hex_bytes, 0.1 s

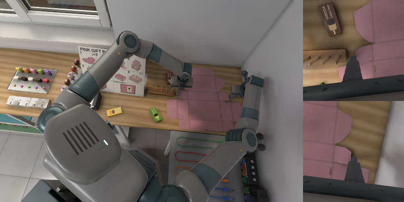R 540 1016 517, 1 98 20, 100 0 -5, 0. L 178 1017 540, -1 100 0, 100 1 -5, 0. Base. Camera 1056, 0 90 43, 100 0 0

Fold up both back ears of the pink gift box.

7ED7ED848800800800FF980780D847800800800FF3800800800
